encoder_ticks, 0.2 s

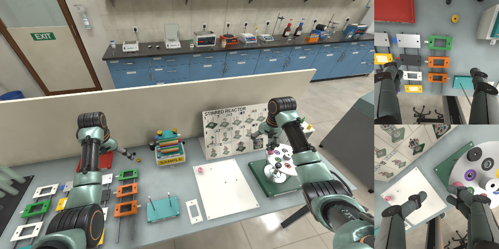R joints 27 36 85 32 -111 118, 525 -475 225, 3 -5 -100, -53 -85 2, 37, tips 0 -27 145, 12 27 146, -12 27 147. L joints 39 -2 73 -2 -112 91, 603 217 203, 0 0 -100, 0 -100 0, 126, tips 0 75 145, 12 -74 147, -12 -74 147. Torso joints 813. Base. Head -12 42. Camera 135 -20 795, 72 -16 -67, -21 -98 0
2360,2460,3010,2411,788,3386,37,0,-27,145,12,27,146,-12,27,147,2493,2020,2879,2026,776,3081,126,0,75,145,12,-74,147,-12,-74,147,813,0,0,2048,1907,2529

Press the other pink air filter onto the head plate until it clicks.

2376,2363,3002,2324,786,3359,37,0,-28,145,12,27,146,-12,27,147,2493,2020,2879,2026,776,3081,126,0,75,145,12,-74,147,-12,-74,147,813,0,0,2048,1907,2529
